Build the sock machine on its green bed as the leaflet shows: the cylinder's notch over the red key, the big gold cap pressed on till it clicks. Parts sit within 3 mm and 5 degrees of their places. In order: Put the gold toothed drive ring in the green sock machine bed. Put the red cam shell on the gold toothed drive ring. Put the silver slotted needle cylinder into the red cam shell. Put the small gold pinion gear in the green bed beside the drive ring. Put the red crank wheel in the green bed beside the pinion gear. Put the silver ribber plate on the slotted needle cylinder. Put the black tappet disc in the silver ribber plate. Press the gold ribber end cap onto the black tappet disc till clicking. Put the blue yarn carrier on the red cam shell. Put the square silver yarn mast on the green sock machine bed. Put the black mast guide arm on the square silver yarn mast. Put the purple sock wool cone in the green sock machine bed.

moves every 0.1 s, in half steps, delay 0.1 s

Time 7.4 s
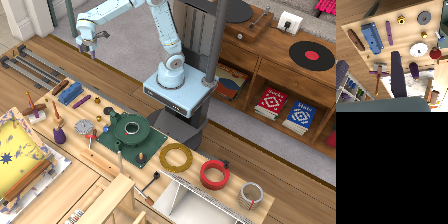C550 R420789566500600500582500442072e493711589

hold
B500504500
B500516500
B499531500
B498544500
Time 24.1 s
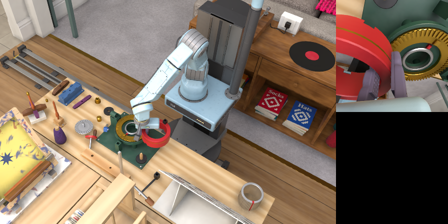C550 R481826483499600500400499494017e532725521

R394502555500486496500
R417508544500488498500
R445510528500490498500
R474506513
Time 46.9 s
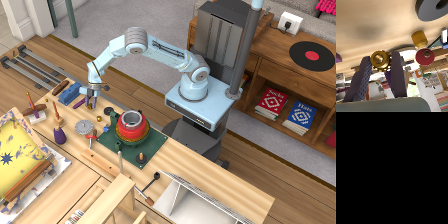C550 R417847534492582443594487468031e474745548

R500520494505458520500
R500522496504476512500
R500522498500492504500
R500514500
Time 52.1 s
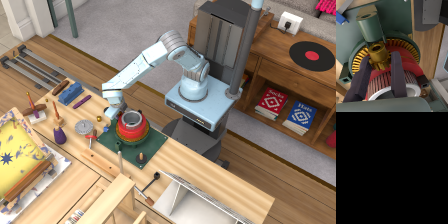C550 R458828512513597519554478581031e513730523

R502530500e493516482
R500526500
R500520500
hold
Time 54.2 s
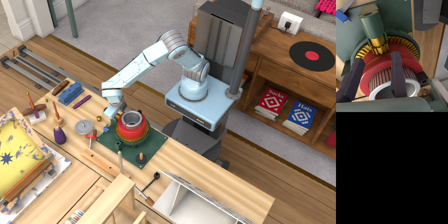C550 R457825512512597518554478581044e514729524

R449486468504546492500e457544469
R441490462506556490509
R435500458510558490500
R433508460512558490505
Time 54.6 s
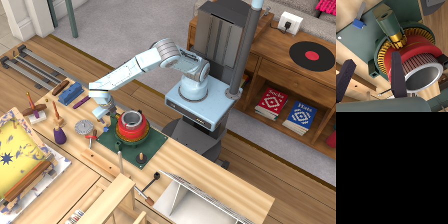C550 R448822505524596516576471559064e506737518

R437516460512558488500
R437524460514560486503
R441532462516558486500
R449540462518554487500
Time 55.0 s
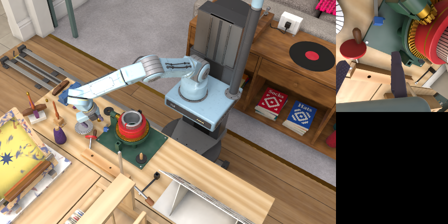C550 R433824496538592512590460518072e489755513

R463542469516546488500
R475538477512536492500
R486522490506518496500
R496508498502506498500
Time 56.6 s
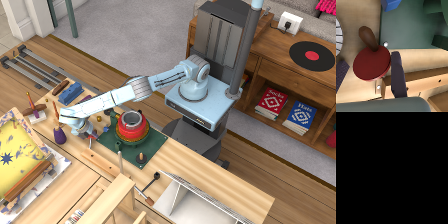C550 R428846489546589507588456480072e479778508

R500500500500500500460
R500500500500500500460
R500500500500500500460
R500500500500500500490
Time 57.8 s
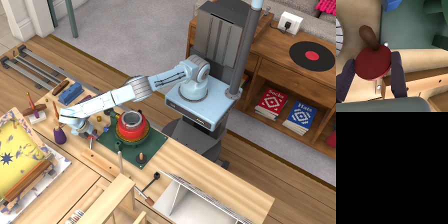C550 R428846489546589508588456480056e479778508

R499452528482482507500
R498458554468466511500
R496466572462458515500
R494480578459454519500e517420547
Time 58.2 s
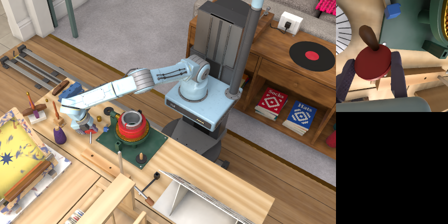C550 R428838495541591502591459498056e482766512

R496490580461450523500
R498494582463450525500
R502498582465450527500
R504502578467452529500
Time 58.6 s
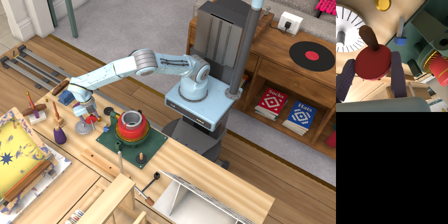C550 R427835512529595487589479541056e484750524

R510502572469452531500e501436604
R516504565471452531500e501440616
R521502547477462525500e501454604
R521502525485472520500e501466598
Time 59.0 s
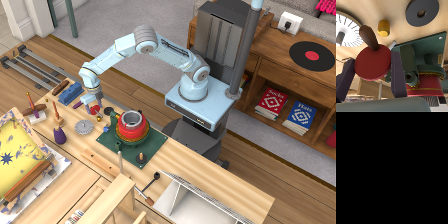C550 R429836528515595472569511572056e485737545

R520500517488478516500e499476598
R514498512492486512500e500486568
hold
hold
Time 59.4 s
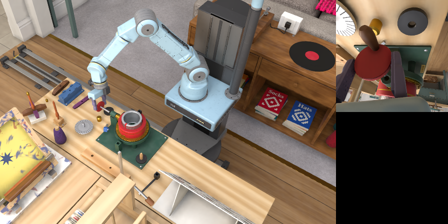C550 R433836532508593465553526581056e485731563

hold
R506496496502500496500
R514494490504502494500e506496496
R516496488e506494502
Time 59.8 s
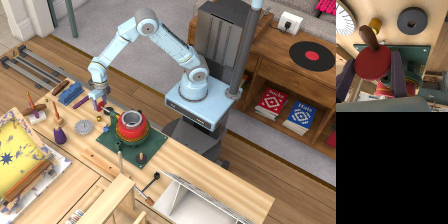C550 R434835531510594466554524581056e486731563

R516498490e506494506
R520500487e506494508
R527500483e506494512
R529500481e508492512
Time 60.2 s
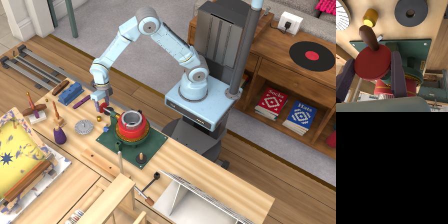C550 R437835529510594467554523581056e487729564

R531500479e508494510
R531500479e508494510
R529500481e506494510
R522500485e506496504
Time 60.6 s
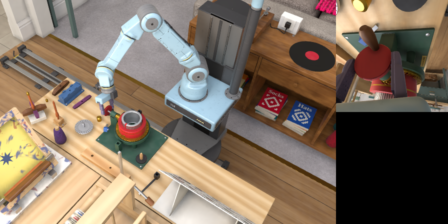C550 R444835525510594467554523581056e488728566

R516500490
R508500494
hold
hold
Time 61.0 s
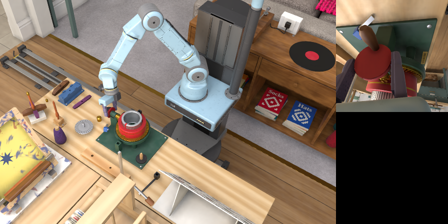C550 R447835522510594467554523581056e489727567

R500500500502500500514
hold
R500500500500500500500
hold
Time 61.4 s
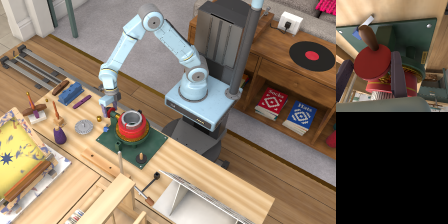C550 R447835522510594467555522581068e490727566

R500498502
R500486508
R500472516
R499460520
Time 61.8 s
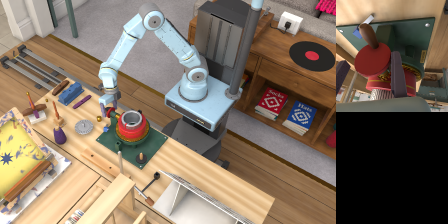C550 R447833523510594467554522581070e490726567

R497458518
R498472512
hold
R500498500
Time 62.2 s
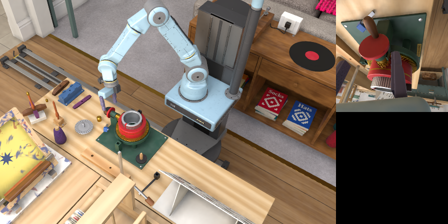C550 R447826527510594467554523581070e495723569

hold
R496498498500500500492
R480494493506504500500
R462488489512508500482
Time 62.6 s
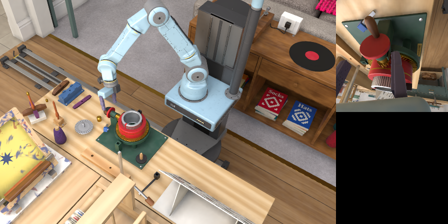C550 R446826526510594468555522581065e496723569

R435490478518514501500
R413500469524520501486
R403518463526520503500
R405532461526520505494
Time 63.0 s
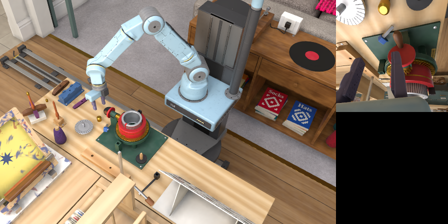C550 R431825521507598481564511576041e490727561

R411548465524520507500
R425558470522518507500
R447554478516512504500
R466542485510506502500
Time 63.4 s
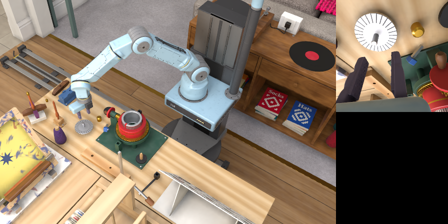C550 R414835514501600497574501568038e479742546

R484522494504504502500
R496508500
hold
hold
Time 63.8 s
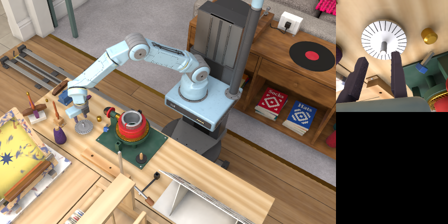C550 R411839513500600499575500566038e475748542

R500520490
R501536482502500502500
R499544482
R498538490
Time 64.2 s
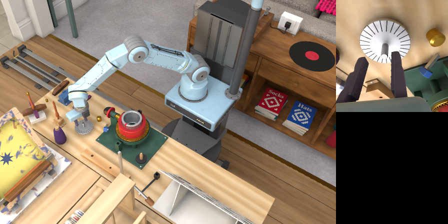C550 R411844510500600500575500566038e474750540

R496534496
R496526496
R498514498
hold
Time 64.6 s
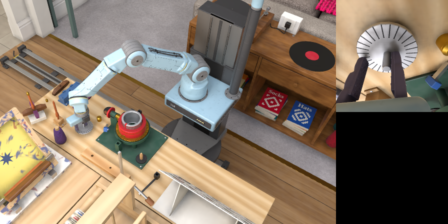C550 R410851509500600500575500566038e472754538

hold
R500498500500500500462
hold
hold
hold
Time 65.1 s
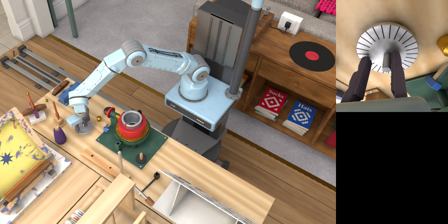C550 R410850509500600500575500566027e472755538

hold
hold
hold
hold
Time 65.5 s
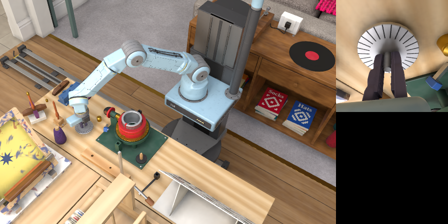C550 R410850509499600500575500566011e472755538

R500480500
R502456500
R506424498
R512404496500498500500
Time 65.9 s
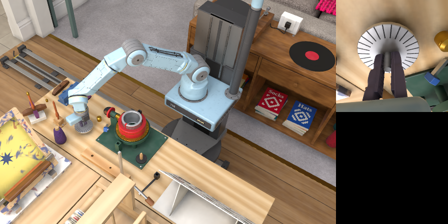C550 R410846509500600500575500566011e473752539

R526388495500496500500e548440507
R544384493e560434508
R566392488500496500500e570430512
R584404486500494500500e580428514
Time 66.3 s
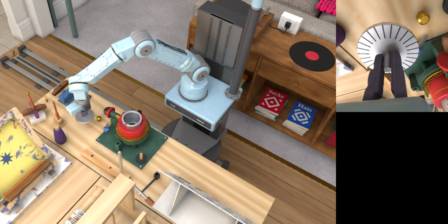C550 R416824508499600500574500567011e483740541

R603426483500494498500
R615446481500496498500
R623464478500494500500
R627482478500494500500
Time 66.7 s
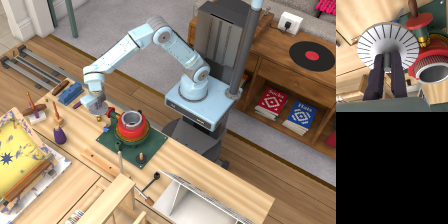C550 R437807505499600500571501570011e501725545

R629500478500494498500
R621514482500494498500
R594524485500494500500
R562526490500494500500
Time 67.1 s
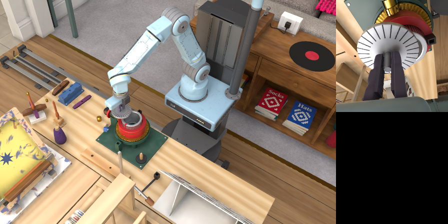C550 R464807501499600500568501573011e517717548

R528518495
hold
R502500500
hold
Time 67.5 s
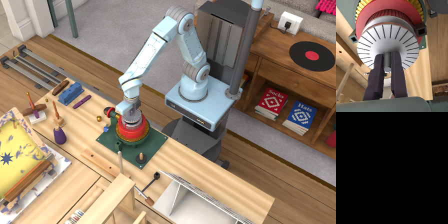C550 R472811500499600500566500575011e520716548

hold
R500506500502502500500
R500514498
R500516498
R500512500
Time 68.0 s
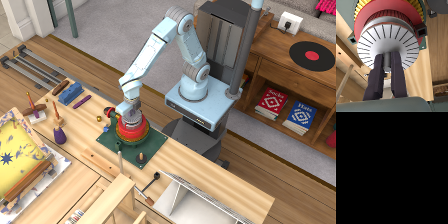C550 R472812499500600501567500574011e520716547

R500510500
R498510500
hold
hold
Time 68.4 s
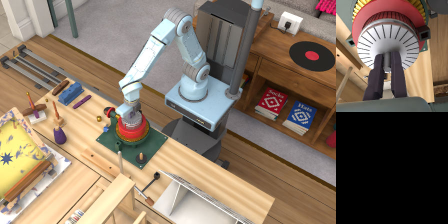C550 R472815499500600501567500575011e518717546

hold
R502500500500500500513
hold
R500500500
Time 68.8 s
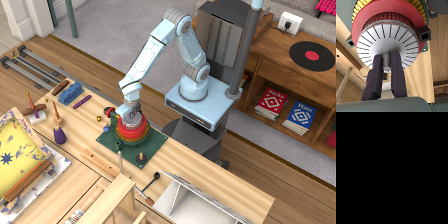C550 R472815499500600501567500575017e518717546

hold
R502494502
R504480504
R506468504
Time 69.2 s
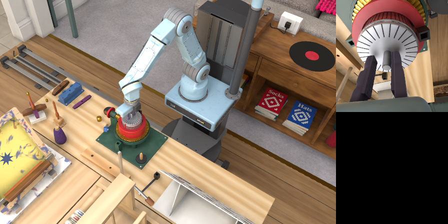C550 R472814500500600501567500574024e519717547

R504462502
R502468502
R500484502
hold
